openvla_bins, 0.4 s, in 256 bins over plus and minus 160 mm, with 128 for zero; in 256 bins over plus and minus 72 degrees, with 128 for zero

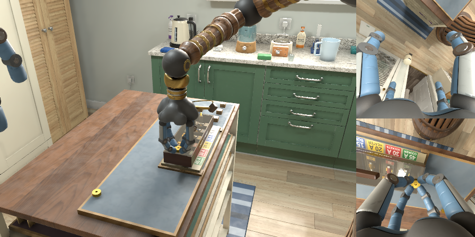R 0 91 1035, 2 88 47, -78 31 -55, 20, tips 0 -20 178, 20 0 178, 0 20 178, -20 -1 178. L -294 -24 387, 2 89 46, 49 -41 77, 195, tips 0 110 179, 110 0 179, 0 -110 179, -110 0 179. Base. Camera 664, -2 -89 -46

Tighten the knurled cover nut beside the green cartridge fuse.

128 128 128 129 154 142 6 128 128 128 127 127 127 128 128 128 128 129 128 128 128 128 128 128 128 255 128 128 128 128 128 128 128 128 128 128 128 128 128 128 128
